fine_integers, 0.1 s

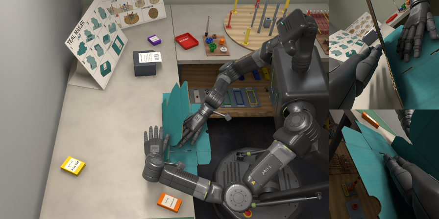R 430 84 714, 21 26 -94, 60 73 33, 31, tips 56 104 74, 27 144 96, 4 155 100, -17 145 96, -40 123 85. L 564 190 768, 3 -38 -92, -8 92 -38, 26, tips 53 -106 73, 27 -143 97, 4 -150 106, -17 -145 97, -39 -121 88. Base. Camera 494 964 1922, 4 -66 -75, -100 -9 2
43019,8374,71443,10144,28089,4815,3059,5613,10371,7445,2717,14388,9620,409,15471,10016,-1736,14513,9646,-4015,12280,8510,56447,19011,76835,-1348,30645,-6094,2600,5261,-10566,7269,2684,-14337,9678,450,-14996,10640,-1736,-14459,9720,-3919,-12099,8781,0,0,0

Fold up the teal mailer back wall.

42965,8254,70633,10284,28298,4290,1537,5640,10330,7495,2618,13907,10215,618,14695,10883,-1830,14167,10014,-3992,12232,8583,54402,18699,75200,-1161,30643,-6060,2778,5718,-10450,7361,2691,-14350,9714,450,-15321,10213,-1738,-14430,9793,-3986,-12301,8484,-9,-6,-1
